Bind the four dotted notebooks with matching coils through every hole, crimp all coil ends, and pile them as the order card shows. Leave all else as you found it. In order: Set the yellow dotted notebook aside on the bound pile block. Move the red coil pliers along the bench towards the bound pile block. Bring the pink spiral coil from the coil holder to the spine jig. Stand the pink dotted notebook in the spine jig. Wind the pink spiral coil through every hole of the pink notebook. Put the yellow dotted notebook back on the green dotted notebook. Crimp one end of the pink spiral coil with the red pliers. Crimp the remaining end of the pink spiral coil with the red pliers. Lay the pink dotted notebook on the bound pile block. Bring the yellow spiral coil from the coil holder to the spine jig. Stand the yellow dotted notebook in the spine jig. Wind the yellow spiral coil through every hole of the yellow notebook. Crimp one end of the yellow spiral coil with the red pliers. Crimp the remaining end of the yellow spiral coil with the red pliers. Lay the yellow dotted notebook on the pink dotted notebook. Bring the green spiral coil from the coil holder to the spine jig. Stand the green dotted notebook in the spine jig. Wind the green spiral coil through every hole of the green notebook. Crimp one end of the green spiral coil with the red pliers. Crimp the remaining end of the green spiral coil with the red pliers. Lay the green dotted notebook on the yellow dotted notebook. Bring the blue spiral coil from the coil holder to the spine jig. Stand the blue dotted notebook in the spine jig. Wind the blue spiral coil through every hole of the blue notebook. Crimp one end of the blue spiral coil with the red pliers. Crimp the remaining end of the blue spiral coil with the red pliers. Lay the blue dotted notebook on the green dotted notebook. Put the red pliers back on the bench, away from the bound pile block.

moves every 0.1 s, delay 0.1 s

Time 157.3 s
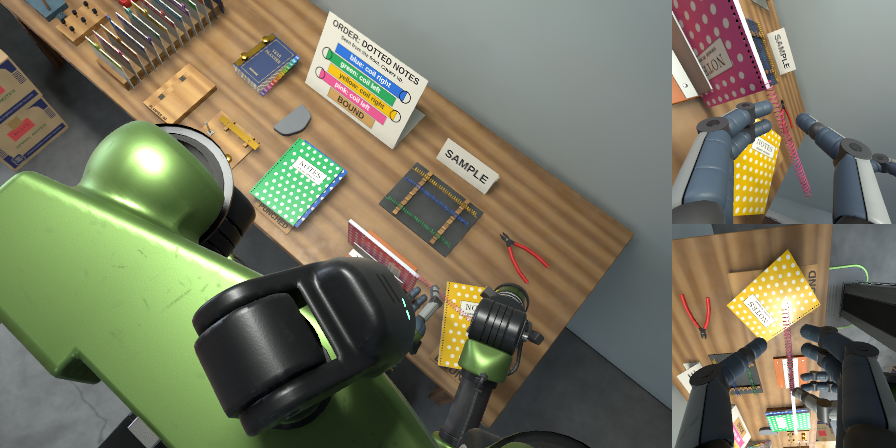C570 R574776301499600500434500425036t500472645i512526646m488526647e532738209 L546787317545536582567426495026t500522645i512479647m488479646e444739312

L499495503538504535500
L499496503538505536500
L498495504537505535500
L499496504535505533500
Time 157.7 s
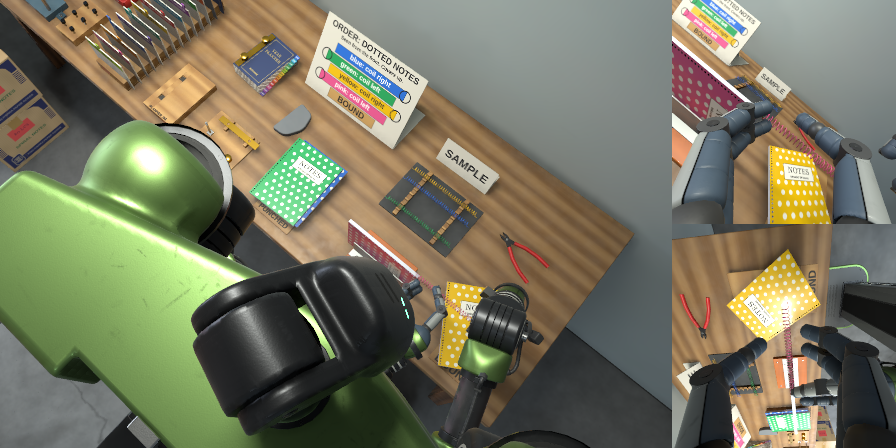C570 R574776301499600500434500425036t500472645i512526646m488526647e532738209 L545785319539515591589467467026t500522645i512479647m488479646e444739311

L501498510528504526500
L505501517518502517500
L505502517509501509500
L504502511
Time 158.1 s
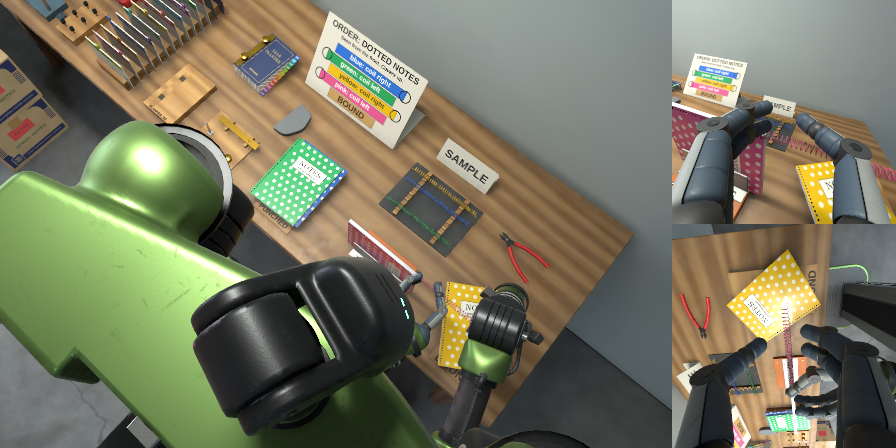C570 R574776301499600500434500425036t500472645i512526646m488526647e532738209 L546785323540501592592499460026t500522645i512479647m488479646e442739311

hold
hold
L499499500
hold
hold
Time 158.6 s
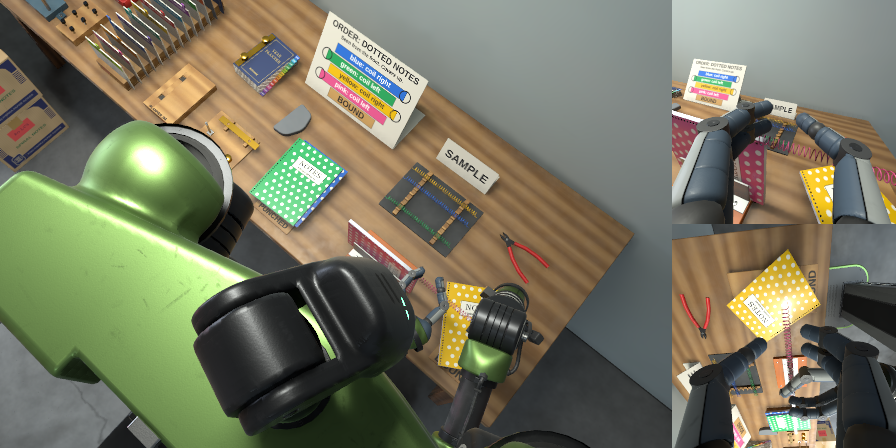C570 R574776301499600500434500425036t500472645i512526646m488526647e532738209 L547785324540500591591500460026t500522645i512479647m488479646e442739311

hold
L500504501
L502508504501500499500
L511507518
L522503533
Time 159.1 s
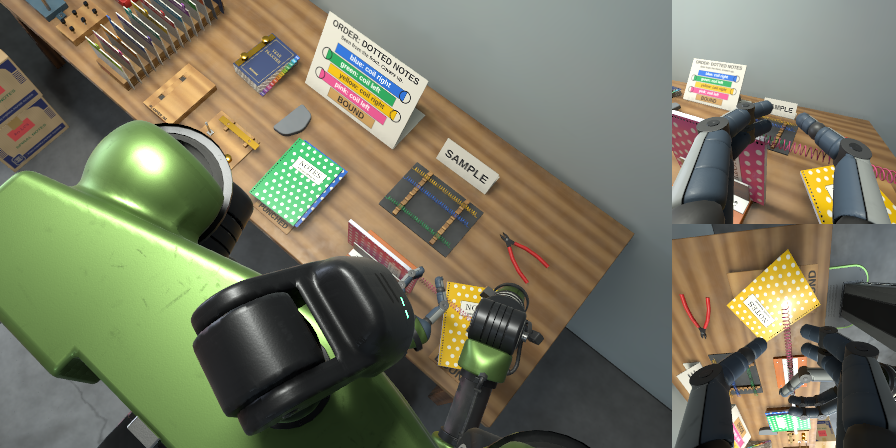C570 R574776301499600500434500425036t500472645i512526646m488526647e532738209 L547787325540500591591500460026t500522645i512479647m488479646e443739310

L530500545
L530499547m500500501
L521496533
L508492514
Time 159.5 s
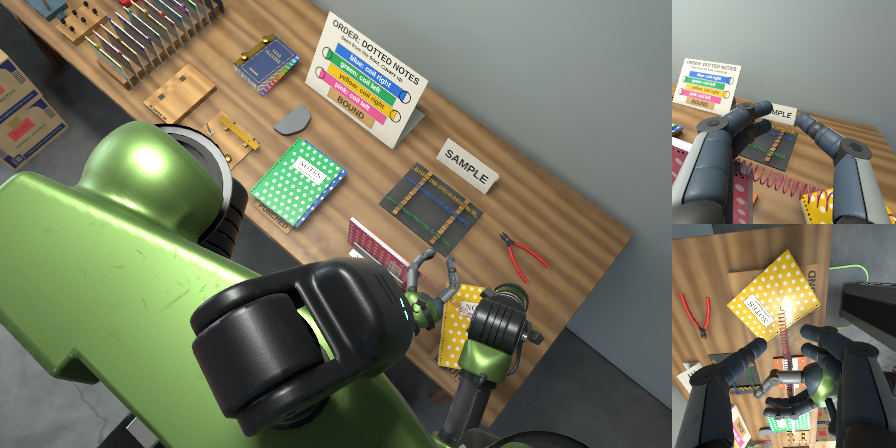C570 R574776301499600500434500425036t500472645i512526646m488526647e532738209 L556787339540499592592500460026t500522645i512479647m488478647e447740305

L491493487
L477495465
L468500452
L468502452
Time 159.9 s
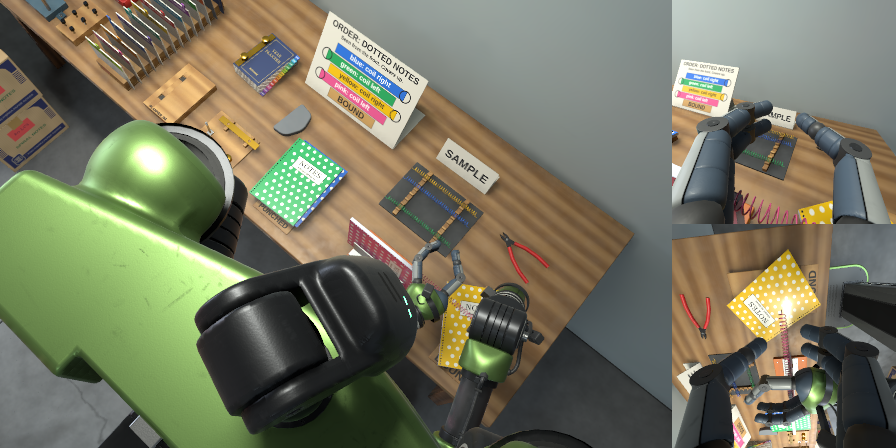C570 R574777302499600500434500425036t500472645i512526646m488526647e532738209 L554785335540500591591500460026t500522645i512479647m488479647e443740307

L477506467
L491507487
L508506513
L522502533
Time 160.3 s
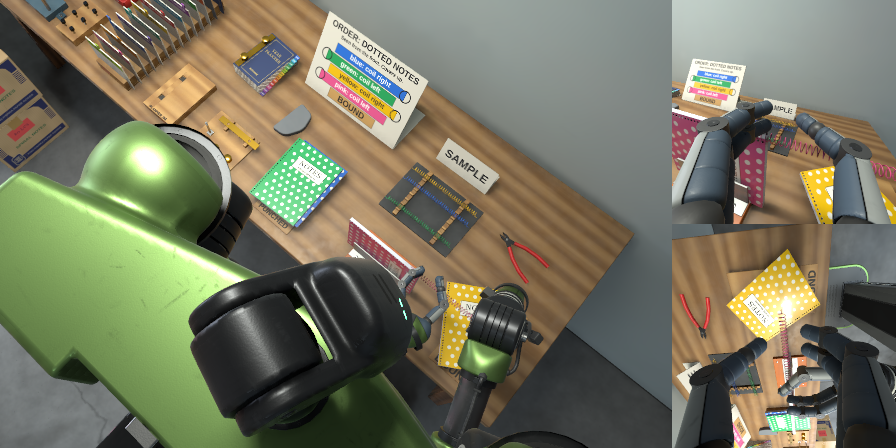C570 R574776301499600500434500425036t500472645i512526646m488526647e532738209 L547787325541499591591500459026t500522645i512479647m488479647e443739309

L530499545
L530499547m500500499
L521496534
L508493514
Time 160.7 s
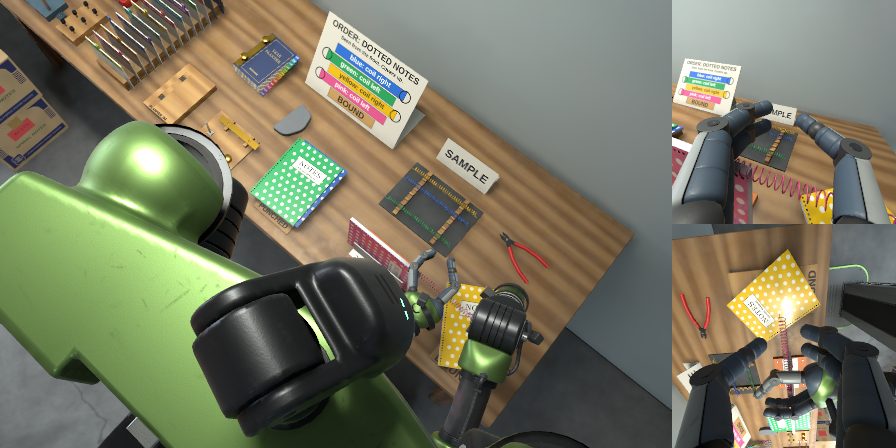C570 R574776301499600500434500425036t500472645i512526646m488526647e532738209 L557787339540499592592500460026t500522645i512479647m488479647e447740305

L491493487
L477495466
L468500453
L467502452
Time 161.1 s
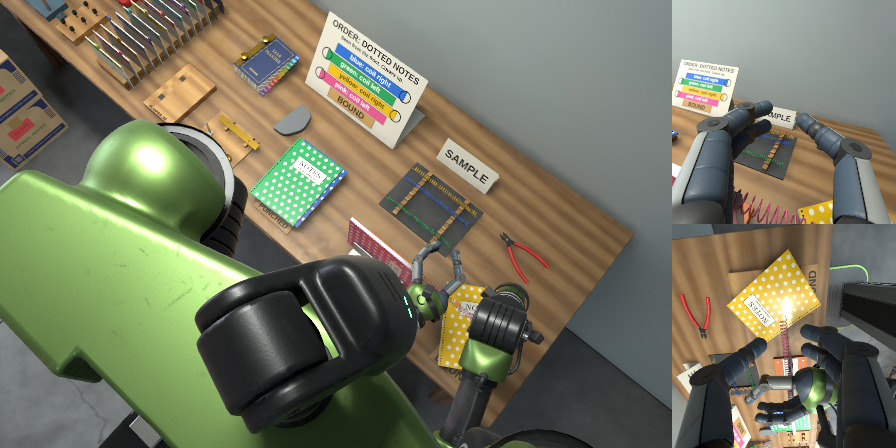C570 R574777302499600500434500425036t500472645i512526646m488526647e532738209 L554785335540500591591500460026t500522645i512479647m488479646e443740307

L477506467
L491507487
L509506513
L522502532
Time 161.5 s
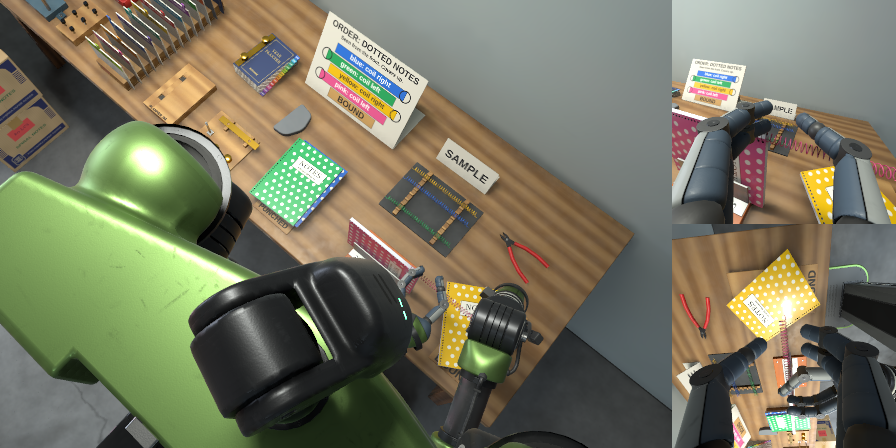C570 R574776301499600500434500425036t500472645i512526646m488526647e532738209 L547787325541499591591500459026t500522645i512479647m488479646e443739309

L530499545
L530499547m500500501
L521496534
L508493514
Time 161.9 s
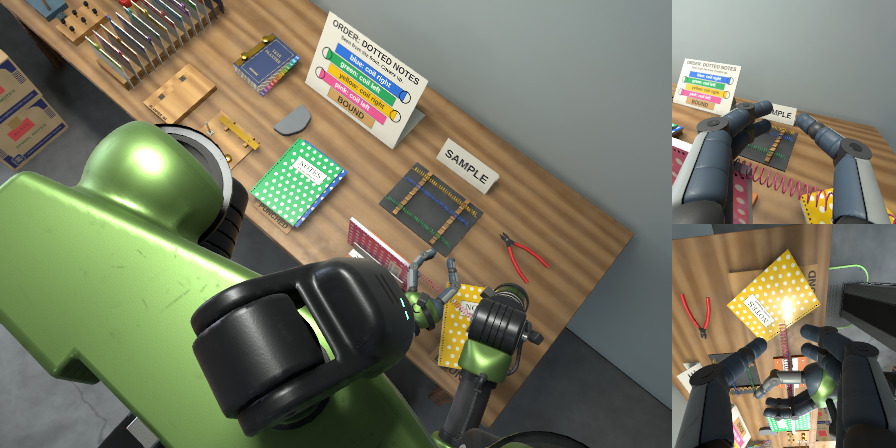C570 R574776301499600500434500425036t500472645i512526646m488526647e532738209 L557787339540499592592500460026t500522645i512479647m488478647e447740305

L491493487m500501500
L477495466
L468500453
L467502452
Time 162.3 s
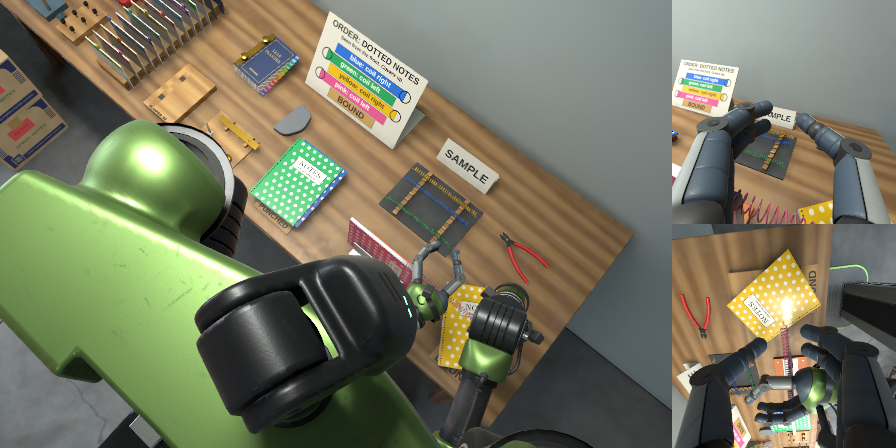C570 R574777302499600500434500425036t500472645i512526646m488526647e532738209 L554785335540500591591500460026t500522645i512479647m488479647e443740307

L477506467
L491507487
L509506513
L522502533
